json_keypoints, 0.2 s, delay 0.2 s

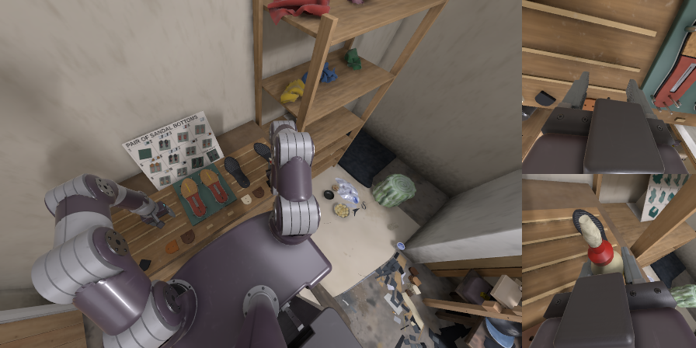R 396 -397 107, 74 -51 -44, -33 -85 42, 43. L 450 221 74, 0 0 -100, 1 -100 0, 70. Base. Camera -5 -22 910, 41 -29 -86, -56 -83 1
{"right": {"points": [306.9, -336.2, 159.0, 406.7, -370.1, 93.4, 385.6, -423.8, 119.8]}, "left": {"points": [449.9, 220.5, 193.6, 450.2, 175.8, 73.5, 449.5, 265.8, 73.7]}, "base": [0.0, 0.0, 0.000]}

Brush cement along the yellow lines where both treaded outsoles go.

{"right": {"points": [349.5, -255.0, 162.1, 451.5, -274.6, 96.3, 458.8, -306.5, 139.3]}, "left": {"points": [449.8, 220.5, 193.7, 450.0, 175.6, 73.6, 449.3, 265.6, 73.8]}, "base": [-0.2, 0.1, 0.000]}
